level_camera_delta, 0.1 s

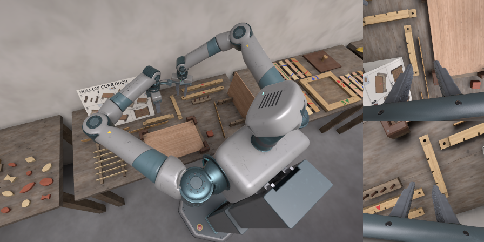R 18 946 801, 0 100 0, -98 0 18, 40. L -130 859 620, 1 100 -1, 32 -1 -95, 48. Base. Camera 1904, 2 85 52, 100 -2 0

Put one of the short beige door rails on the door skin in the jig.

R500500500500500500500 L489584531501500501490 B500500500
